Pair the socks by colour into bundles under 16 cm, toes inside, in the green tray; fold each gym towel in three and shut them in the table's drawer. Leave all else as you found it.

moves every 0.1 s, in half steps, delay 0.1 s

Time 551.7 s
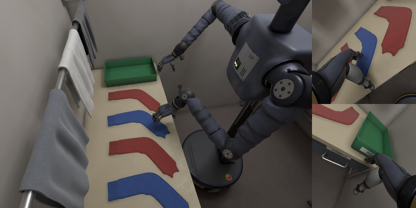C550 R522700507500600500400500495096t515488623i521606624m504606625r487607622l472604602e600598532 L513694389500600500600500505096t515512623i521394624m504394625r487393622l472396602e583667326

hold
E510495
E534482
E567464
E599448
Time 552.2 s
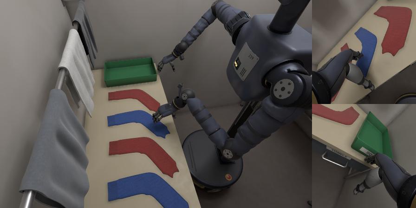C550 R522700507500600500400500495096t515488623i521606624m504606625r487607622l472604602e600598532 L513694389500600500600500505096t515512623i521394624m504394625r487393622l472396602e583667326

E621436
E627433
E618437
E594450
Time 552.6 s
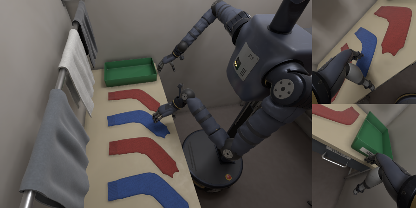C550 R522700507500600500400500495096t515488623i521606624m504606625r487607622l472604602e600598532 L513694389500600500600500505096t515512623i521394624m504394625r487393622l472396602e583667326

E558469
hold
hold
hold
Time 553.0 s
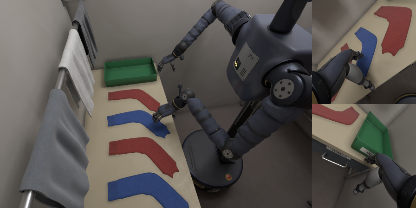C550 R522700507500600500400500495096t515488623i521606624m504606625r487607622l472604602e600598532 L513694389500600500600500505096t515512623i521394624m504394625r487393622l472396602e583667326

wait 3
E502500
E515500
E541500
E574500
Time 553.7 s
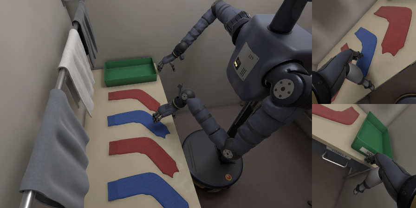C550 R522700507500600500400500495096t515488623i521606624m504606625r487607622l472604602e600598532 L513694389500600500600500505096t515512623i521394624m504394625r487393622l472396602e583667326

E605500
E626500
E635500
E630500
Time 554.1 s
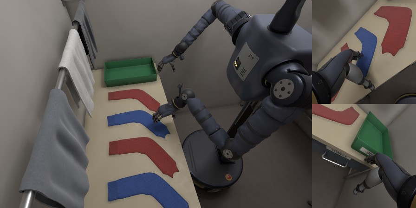C550 R522700507500600500400500495096t515488623i521606624m504606625r487607622l472604602e600598532 L513694389500600500600500505096t515512623i521394624m504394625r487393622l472396602e583667326

E612500
E581500
E546500
hold
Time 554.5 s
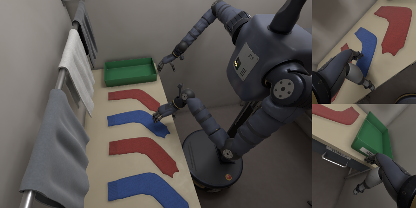C550 R522700507500600500400500495096t515488623i521606624m504606625r487607622l472604602e600598532 L513694389500600500600500505096t515512623i521394624m504394625r487393622l472396602e583667326

hold
hold
hold
hold
hold
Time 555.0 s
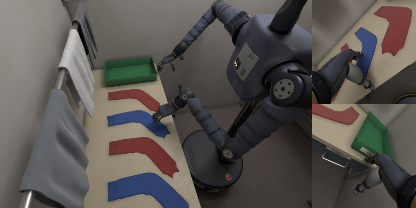C550 R522700507500600500400500495096t515488623i521606624m504606625r487607622l472604602e600598532 L513694389500600500600500505096t515512623i521394624m504394625r487393622l472396602e583667326

E497501
E480505
E451511
E417519
E387525
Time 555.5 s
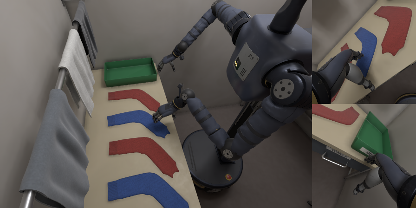C550 R522700507500600500400500495096t515488623i521606624m504606625r487607622l472604602e600598532 L513694389500600500600500505096t515512623i521394624m504394625r487393622l472396602e583667326

E367530
E359532
E364531
E381527
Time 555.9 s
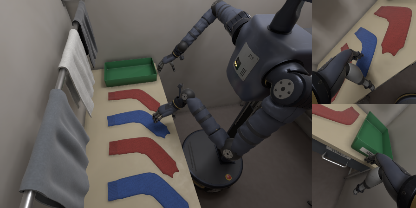C550 R522700507500600500400500495096t515488623i521606624m504606625r487607622l472604602e600598532 L513694389500600500600500505096t515512623i521394624m504394625r487393622l472396602e583667326

E409521
E444513
hold
hold
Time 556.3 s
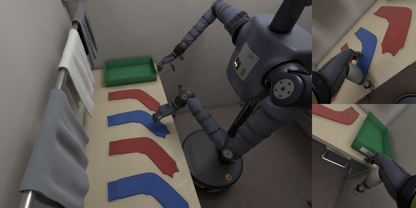C550 R522700507500600500400500495096t515488623i521606624m504606625r487607622l472604602e600598532 L513694389500600500600500505096t515512623i521394624m504394625r487393622l472396602e583667326

hold
hold
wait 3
Re492492500
Re484484501
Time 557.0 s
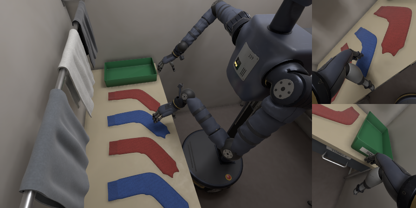C550 R522700507500600500400500495096t515488623i521606624m504606625r487607622l472604602e600598532 L513694389500600500600500505096t515512623i521394624m504394625r487393622l472396602e583667326

Re484484499
R500500498e486488497
Re492492498
hold
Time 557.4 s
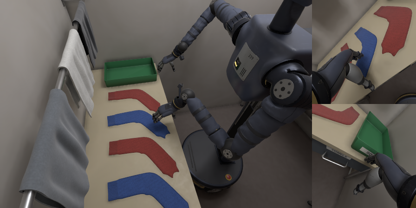C550 R522700507500600500400500495096t515488623i521606624m504606625r487607622l472604602e597595533 L513694389500600500600500505096t515512623i521394624m504394625r487393622l472396602e583667327

hold
Re496496499
hold
R498500498
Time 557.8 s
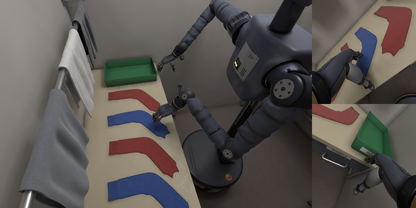C550 R522700507500600500400500495096t515488623i521606624m504606625r487607622l472604602e596594533 L513694389500600500600500505096t515512623i521394624m504394625r487393622l472396602e583667327

hold
Re496494501
hold
hold
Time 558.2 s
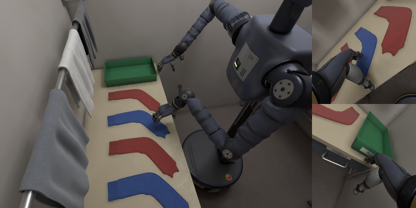C550 R522700506500600500400500495096t515488623i521606624m504606625r487607622l472604602e596594533 L513694389500600500600500505096t515512623i521394624m504394625r487393622l472396602e583667327

hold
hold
hold
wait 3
R499490496t500508501i500492501m500492500r500492500l500494503e498490500 L501494496t500492501i500508501m500508500r500509500l500506503
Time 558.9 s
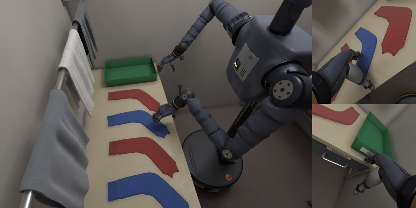C550 R522700506500600500400500495096t515488623i521606624m504606625r487607622l472604602e596594533 L513694389500600500600500505096t515512623i521394624m504394625r487393622l472396602e583667327

R500478492t500512501i500488501m500488500r500488500l500491505e492474500 L500488490t500489501i500512501m500512500r500512500l500509505
R499460484t500512501i500487500m500488500r500488500e510476502 L500480482t500488501i500513500m500512500r500512500e501492494
R496444477t500512500i500489500m500488500r500488500l501494503e524476503 L499472475t500488500i500511500m500512500r500512500l501506503e495500485
R493412466t500505500i500498500m500499500r500494500l501494502 L500464471t500495500i500502500m500501500r500506500l501506502e490498480
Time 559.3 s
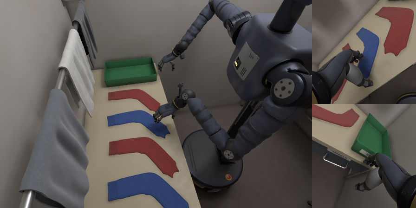C550 R522697505500600500400500494077t515501624i521591625m504593625r488594622l472596607e595591532 L513691387500600500600500505077t515500625i521409625m504407625r488406622l472404607e584666325

R492382458t501517500i500492501m500496500r500494500l501493502 L498458469t500483500i500508501m500505500r500505500l501507502
R493366444t500503500i500499500m500499500r500497500l500496501 L497456465t500497500i500501500m500501500l500504501
R495366434t500514499i500491500m500494500 L498458461t501486499i500509500m500506500r500502500
R491390421t499495500i500500499m500496500l499500500 L499460453t500504500i500500499m500503500l499500500
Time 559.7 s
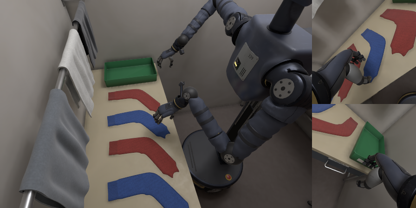C550 R519681499500600501400500495060t515512625i521585626m504589625r488586622l474585610e597585533 L513682379500600500600500505060t515488625i521415626m504412625r488413622l474415610e582665321

R483440421 L500464447
R471474421500502500500l500500499 L498472449l500500499
R465484420500506500500l500501500 L496476450l500499500
R464486417498506500500l499506498 L497478453l499494498
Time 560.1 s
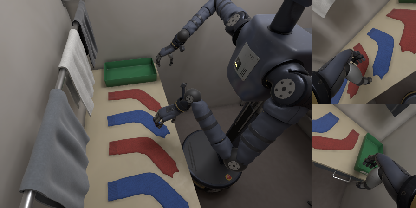C550 R515668481500600501400500496062t514509625i521585625m504585625r488586622l474582611e596588533 L513674368500600500600500505061t515491625i521415625m504414625r488414622l474418611e582663314

R466486418500504500500 L499480453
R464488417500504500500 L501482453e504486462
R461490419500504502500l500500499e422572462 L500482457l500500499
R459494420500504502500e421564456 L498484461
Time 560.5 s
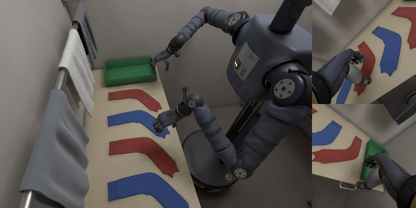C550 R507665462501600500400501500062t514508625i521585625m504585625r488586622l473584610e582606528 L513670358500600500600500505062t515491625i521415625m504414625r488414622l473416610e583660306

R459494420500504500500 L497486463
R458494422500504500500l499506498 L499488463l499494498
R458494422l498507498 L501488464
R459494420500502500500 L501490465
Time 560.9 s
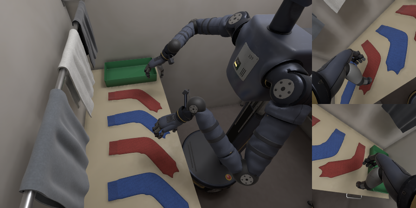C550 R498664445501600500400501503062t514508625i521585625m504585625r488586622l474583611e564619517 L512667349500600500600500505062t515491625i521415625m504414625r488414622l474417611e584658299

R457494422500504500500 L500490469
R456496424500504500500l500500499 L498492469
R456496424500504502500e442514425 L500492469l499496499
R457496422e446506424 L502494472
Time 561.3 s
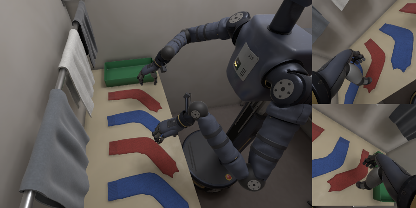C550 R488663427501600500400501506062t514508625i521585625m504585625r488586622l474582611e549627500 L512665342500600500600500505062t515491625i521415625m504414625r488414622l474416611e587656294

R456496424500502502500l499507498e450504423 L502494472l500499500
R456498424500502500500 L500494471l499499499
R454498423500504500500 L499494473
R454498423 L499496475
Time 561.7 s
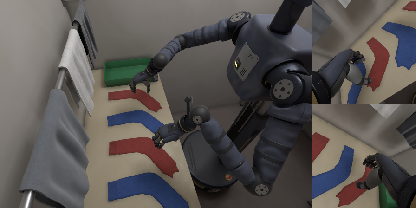C550 R478663410501600500400501508062t514508625i521585625m504585625r488586622l474584611e538628483 L512663336500600500600500505062t515491625i521415625m504414625r488414622l473416610e589653290

R454498425500502502500l499500500 L501498476l500500499
R454498425500502502500 L501496476l499495498
R454498425500504502500 L502496478
R454498425l499506498e479476414 L500498478
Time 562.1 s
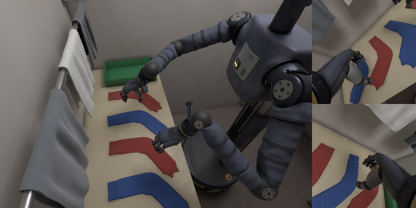C550 R468662393501600500400501510062t514508625i521585625m504585625r488586622l473582611e531627464 L512662331500600500600500505062t515491625i521415625m504414625r488414622l474417611e592651287

R454500425500502502500 L500500478
R457500432500502502500 L500498480l500500499
R464500444e491468431 L501500484
R475498462l500500499e491468453 L502500490
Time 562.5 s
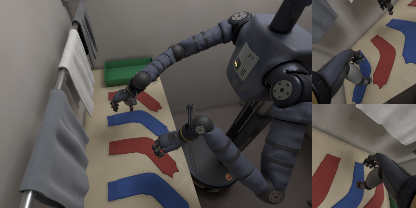C550 R458662377501600501401501512062t514508625i521585625m504585625r488586622l473584611e527621444 L512662326500600500600500505062t515491625i521415625m504414625r488414622l474418611e594649284

R484498478498502502500e495478473 L501500496l499493498
R494500491 L500498500
R498500500l499507498
hold
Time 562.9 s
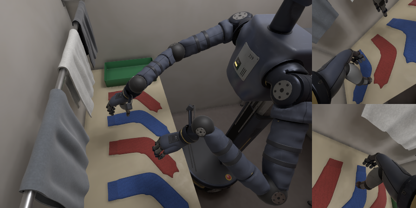C550 R455662373500600500401500513062t514508625i521585625m504585625r488586622l474581611e526616436 L513662325500600500600500505062t515491625i521415625m504414625r488414622l474416610e595649283

Ll499500500
hold
Rl499500500 Le504522523
Ll499494498e504544550
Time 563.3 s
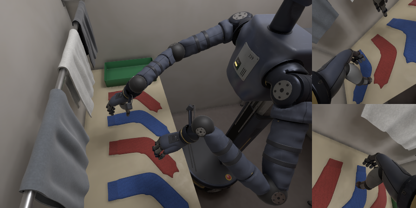C550 R455662373500600500401500512062t514508625i521585625m504585625r488586622l474585610e526616437 L512662325500600500600500505062t515491625i521415625m504414625r488414622l473418611e595649283

Ll499494498e504550562
Rl499506498 Le503546568
Rl499506498 Le500542571
Ll500500499e498538573
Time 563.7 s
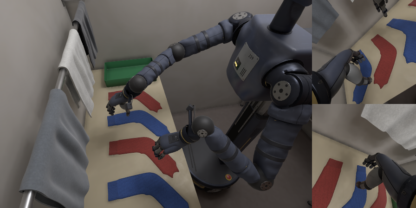C550 R455662373500600500401500512062t514508625i521585625m504585625r488586622l473583611e526616437 L512662325500600500600500505062t515491625i521415625m504414625r488414622l473416611e596659296

Le496534573
Rl500500499 L500500500e494524560
Ll499493498e498512532
hold
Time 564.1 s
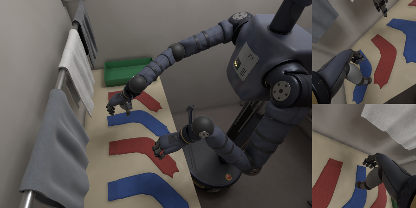C550 R455662373500600500401500512062t514508625i521585625m504585625r488586622l474582611e526616437 L512662325500600500600500505062t515491625i521415625m504414625r488414622l474419611e595666311

Rl499507498
hold
Ll499500500
R500502500 L500502500
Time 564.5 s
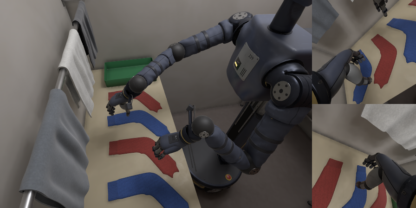C550 R455662373500600500401500512062t514508625i521585625m504585625r488586622l474584611e526616437 L513662325500600500600500505062t515491625i521415625m504414625r488414622l474416610e595666312

R500512500l499500500e500512500 L500512500e500514500
R500528500e500528500 L500528500l499494498e500530500
R500540500e500540500 L500540500e502540500
R500550500l499506498e502544498 L500550500e508542500
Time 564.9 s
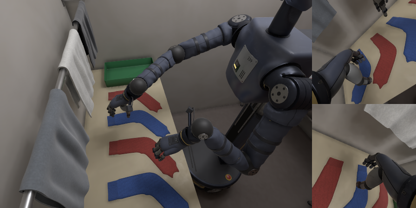C550 R455667373500600500401500512062t514508625i521585625m504585625r488586622l473582611e526619437 L513667325500600500600500505062t515491625i521415625m504414625r488414622l473417611e595669312

R500550500e502544498 L500548500e508542500
R500542500e500540500 L500540500l500500499e502540500
R500536500e500538500 L500536500e498540500
R500538500l500500499e500540500 L500538502e500540500
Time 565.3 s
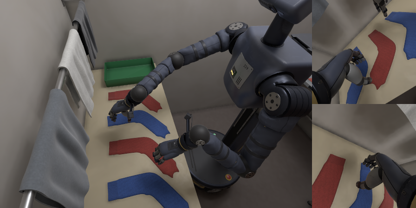C550 R455677373500600500401500512062t514508625i521585625m504585625r488586622l473584610e527629436 L513677325500600500600500505062t515491625i521415625m504414625r488414622l474418611e596678312

R500540500e500540500 L500540502l499494498e500540500
R500540500e500540500 L502540500e500540500
R500536500l499506498e500538502 L502538500e498540500
R500530500l498507498e498536502 L500532500e494540499
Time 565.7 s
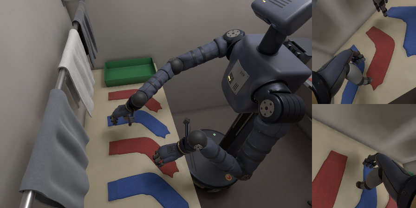C550 R455686373500600500401500512062t514508625i521585625m504585625r488586622l474581611e527638436 L513686325500600500600500505062t515491625i521415625m504414625r488414622l474417611e596687312

R500520502e498528502 L500520500e490532498
R500508502
R502500500 L500500500
Rl500500499
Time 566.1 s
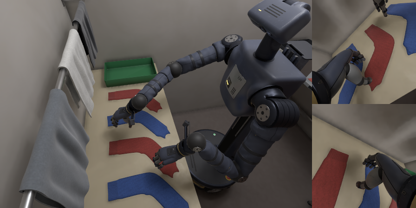C550 R455690373500600500401500512062t514508625i521585625m504585625r488586622l473584611e526644437 L512689325500600500600500505062t515491625i521415625m504414625r488414622l474416611e595694312

hold
hold
Rl499507498 B501500502
B505500511
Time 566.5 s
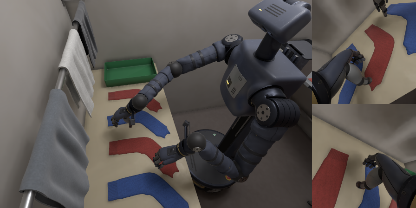C550 R455690373500600500401500512062t514508625i521585625m504585625r488586622l474581611e526644437 L512690325500600500600500505062t515491625i521415625m504414625r488414622l474416611e595693312

B512500527
R499502496 L498502498 B520501543
Rl500500499 L497504495 B526501555
R497504495 B530502562
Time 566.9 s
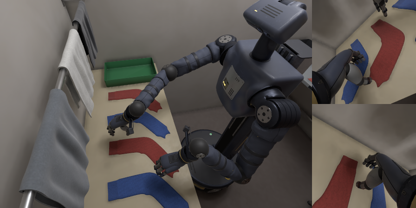C550 R452689356500600499400500503062t514508625i521585625m504585625r488586622l474584610e518644429 L514689314500600500599500515062t515491625i521415625m504414625r488414622l474416611e597693309

R499500497 L501500498 B532502566
Rl498506498 B531502565
Rl498507498 B528502560
L502500501 B524501551
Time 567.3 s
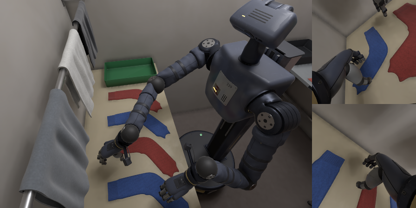C550 R449690319500600500402500483062t514508625i521585625m504585625r488586622l474582611e500644405 L519690291500600500594500535062t515491625i521415625m504414625r488414622l474416611e601693304

B519501538
R500498504 B512500524
Rl500500499 L499498504
R500498507
